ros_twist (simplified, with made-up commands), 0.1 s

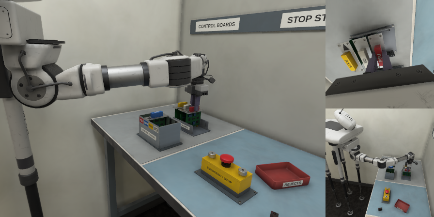R 818 273 112, -1 1 -100, 31 -95 -1, 15. Base. Camera 383 -584 399, 29 91 -30, 96 -29 3

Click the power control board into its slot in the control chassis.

twist: {linear: {x: 0.000, y: 0.000, z: 0.043}, angular: {x: 0.00, y: 0.00, z: 0.00}}
gripper: {position: 0.000}
cmd_vel: {linear: {x: 0.000, y: 0.000}, angular: {z: 0.00}}
